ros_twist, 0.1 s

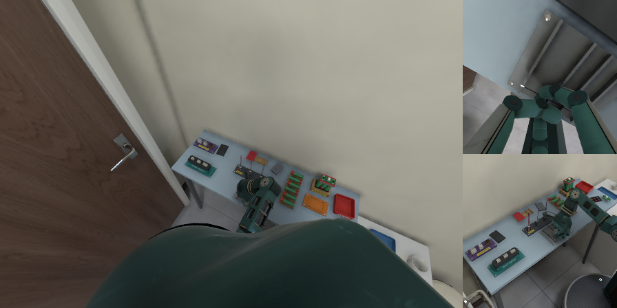R 301 -262 18, 9 5 -99, -88 -46 -10, 8, tips 0 21 121, 7 4 151, -7 4 151. Base. Head -35 55. Camera 89 -42 824, 47 -33 -82, -57 -82 0

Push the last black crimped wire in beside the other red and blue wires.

twist: {linear: {x: 0.008, y: -0.007, z: 0.070}, angular: {x: -0.12, y: -0.02, z: 0.09}}
gripper: {position: 0.000}
thumb: {thumb_x: 0.000, thumb_y: 0.008, thumb_z: -0.010}
index: {index_x: 0.000, index_y: 0.000, index_z: 0.000}
middle: {middle_x: 0.000, middle_y: 0.000, middle_z: 0.000}
cmd_vel: {linear: {x: 0.000, y: 0.000}, angular: {z: 0.00}}
head: {pan: 0.00, tilt: 0.00}
